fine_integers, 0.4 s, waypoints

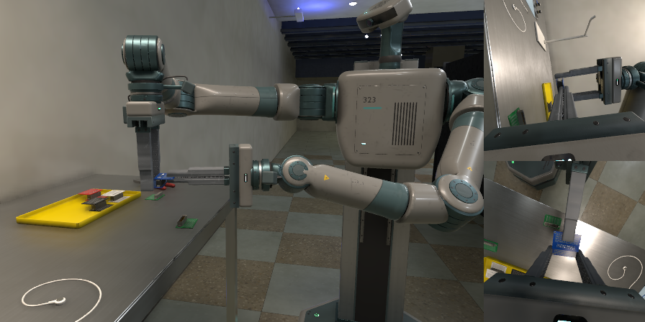R 610 -513 114, 0 0 -100, 94 33 0, 59. L 596 -467 125, 33 -94 0, 0 0 100, 0. Camera 1214 -126 274, -94 -29 -17, -29 96 0
61004,-51253,11444,-18162,-25569,16,5888,59599,-46715,12508,15566,2670,2617,48

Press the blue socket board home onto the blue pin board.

60991,-51245,11346,-18197,-25606,39,4688,59511,-46797,12780,15497,2663,2616,0
